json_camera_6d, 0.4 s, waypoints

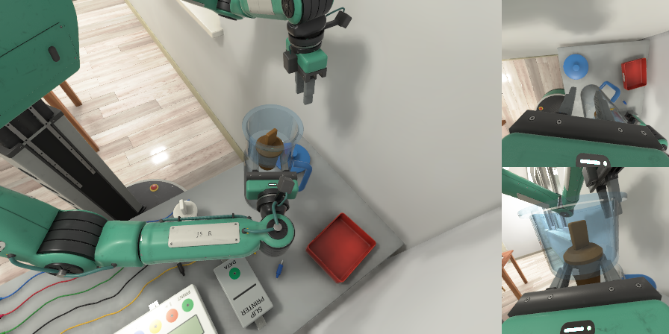R 44 -39 603, -2 -84 54, 100 -1 2, 53. L 131 -181 607, 14 58 80, 28 75 -60, 36. Base. Camera 1507, 2 -54 -84
{"right": {"position": [0.044, -0.039, 0.603], "rotation": [0.016, -0.542, -0.840, 1.000, -0.007, 0.023], "gripper": 0.053}, "left": {"position": [0.131, -0.181, 0.607], "rotation": [0.948, -0.314, 0.057, 0.284, 0.750, -0.597], "gripper": 0.036}, "base": [0.000, 0.000, 0.000]}

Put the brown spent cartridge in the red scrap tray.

{"right": {"position": [0.044, -0.039, 0.603], "rotation": [0.014, -0.541, -0.841, 1.000, -0.008, 0.021], "gripper": 0.043}, "left": {"position": [0.091, -0.158, 0.536], "rotation": [0.868, -0.356, 0.346, 0.493, 0.702, -0.514], "gripper": 0.036}, "base": [0.000, 0.000, 0.000]}
